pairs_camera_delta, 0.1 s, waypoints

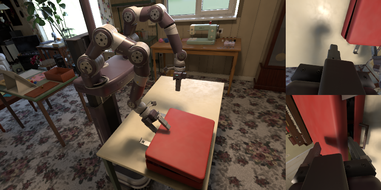R 110 194 883, 70 70 8, -56 48 68, 82. L 233 -39 1052, 1 92 38, -45 35 -82, 0. Base. Camera 770, -11 -83 -54

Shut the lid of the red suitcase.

R: position x=-2 y=+5 z=+4 rotation rx=-0.2 ry=-0.2 rz=+0.4 grip=-1 | L: position x=+0 y=+0 z=+0 rotation rx=-0.3 ry=+0.1 rz=-0.1 | base forward=+0 left=+0 turn_left=+0.0
